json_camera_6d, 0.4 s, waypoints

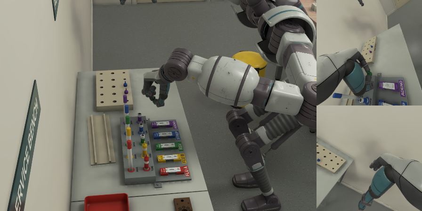R -90 -474 1981, -1 83 56, -99 5 -10, 119, tips 21 -14 152, 30 130 154, 6 130 155. L -21 -12 1621, -16 83 53, 60 51 -62, 2, tips 24 -41 133, 27 -71 135, 9 -55 79. Camera 1014, 1 -82 -57
{"right": {"position": [-0.090, -0.474, 1.981], "rotation": [0.112, 0.562, -0.819, -0.994, 0.054, -0.098], "gripper": 0.119, "thumb": [0.021, -0.014, 0.152], "index": [0.030, 0.130, 0.154], "middle": [0.006, 0.130, 0.155]}, "left": {"position": [-0.021, -0.012, 1.621], "rotation": [0.785, -0.215, 0.581, 0.597, 0.510, -0.619], "gripper": 0.002, "thumb": [0.024, -0.041, 0.133], "index": [0.027, -0.071, 0.135], "middle": [0.009, -0.055, 0.079]}}

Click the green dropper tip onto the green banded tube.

{"right": {"position": [-0.090, -0.474, 1.981], "rotation": [0.112, 0.563, -0.819, -0.994, 0.054, -0.098], "gripper": 0.119, "thumb": [0.021, -0.014, 0.152], "index": [0.030, 0.130, 0.154], "middle": [0.006, 0.130, 0.155]}, "left": {"position": [-0.005, 0.047, 1.542], "rotation": [0.800, -0.209, 0.563, 0.580, 0.510, -0.635], "gripper": 0.000, "thumb": [0.025, -0.047, 0.130], "index": [0.028, -0.064, 0.132], "middle": [0.009, -0.055, 0.079]}}
